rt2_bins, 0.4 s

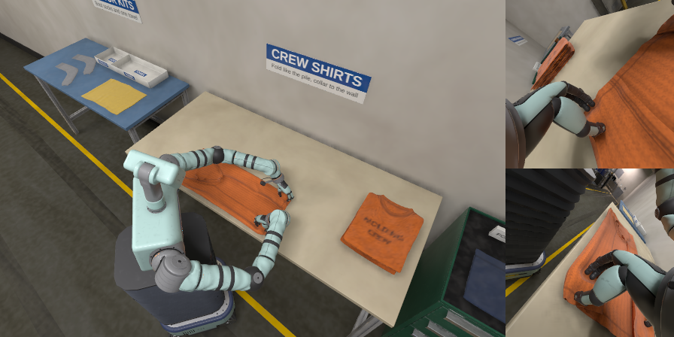R 447 21 16, 0 0 -100, -58 82 0, 35, tips 12 15 105, 17 63 105, 3 62 105. L 612 159 16, 0 0 -100, -64 77 0, 33, tips 13 -15 105, 18 -61 105, 3 -62 105. Base. Camera 275 -651 1317, 13 62 -77, 97 -25 -3

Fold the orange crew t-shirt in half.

0 125 131 128 128 128 128 189 128 130 128 128 123 128 128 124 128 125 132 128 128 128 128 191 128 125 128 128 132 128 128 133 128 128 128 128
